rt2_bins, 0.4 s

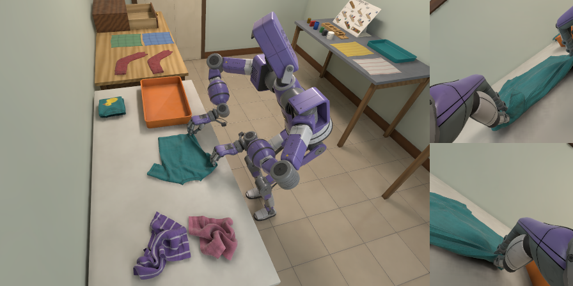R 544 -108 34, 49 0 -87, 87 0 49, 0, tips 16 37 125, 21 50 126, 6 50 125, -12 47 122. L 481 124 39, 49 0 -87, -87 0 -49, 0, tips 17 -38 125, 22 -51 126, 5 -48 126, -12 -48 122. Base. Camera 763 932 1034, -23 -66 -71, -96 28 5

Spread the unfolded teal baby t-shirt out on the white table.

0 126 128 127 127 126 128 255 128 128 128 128 128 128 128 128 128 128 128 128 123 128 125 128 126 128 255 128 128 128 128 128 128 128 128 128 128 128 128 128 128 128
